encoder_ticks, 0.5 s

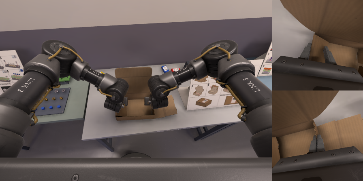R joints 83 9 -122 110 -66 -46 10, 488 -101 54, 48 1 -87, 2 -100 0, 2. L joints 83 6 -122 112 -75 -49 24, 487 106 64, 54 3 -84, 5 -100 -1, 42. Torso joints 851. Base. Head 0 54. Camera 121 1 687, 58 0 -81, 0 -100 0
2996,2149,663,3301,1296,1529,2162,2,2996,2112,656,3320,1193,1491,2324,42,851,0,0,2048,2048,2668

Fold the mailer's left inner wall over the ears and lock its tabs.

2995,2150,665,3297,1304,1534,2149,0,2964,2111,638,3302,1209,1447,2320,40,851,0,0,2048,2048,2667
